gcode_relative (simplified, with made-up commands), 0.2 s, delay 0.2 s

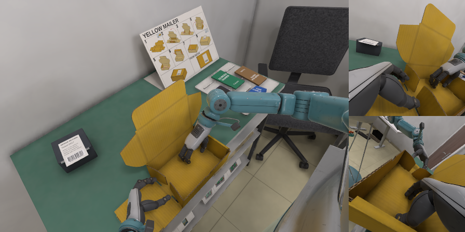R 446 -143 817, 1 -1 -100, 15 99 -1, 53, tips 16 16 124, 21 84 125, 4 84 125. L 430 47 847, -7 -86 -50, -100 8 0, 60, tips 16 -14 127, 21 -86 127, 4 -91 125. Base. Camera 179 178 1471, 52 -45 -73, -71 -71 -6

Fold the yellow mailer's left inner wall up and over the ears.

T1 G91 G1 X0.5 Y0.2 Z0.4 A0.0 B0.0 C0.0 S59.8
T2 G91 G1 X0.0 Y0.5 Z-0.4 A0.0 B0.0 C0.0 S83.1
T2 M100 (thumb) -0.9 17.6 0.4
T2 M100 (index) 0.4 -11.2 -0.4
T2 M100 (middle) 0.0 -5.8 0.3
